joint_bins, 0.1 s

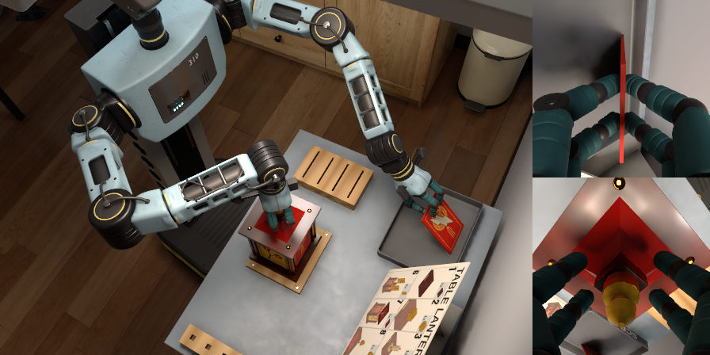R joints 102 33 -93 96 100 -92 -80, 475 -100 226, 0 0 -100, -81 59 0, 52, tips 19 -34 131, 19 34 131, -19 33 131, -19 -33 131. L joints 96 17 -125 59 -107 43 69, 728 177 106, 63 10 -77, 76 12 64, 0, tips 19 7 131, 19 -6 130, -19 -6 130, -19 7 130. Torso joints 671. Base. Camera 889 -453 1317, -39 32 -86, 77 63 -11

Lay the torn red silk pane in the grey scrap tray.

132 127 131 125 132 123 127 127 128 128 128 128 127 128 128 128 128 128 128 128 124 130 132 131 120 130 131 0 128 128 128 128 128 128 128 128 128 128 128 128 129 128 128 128
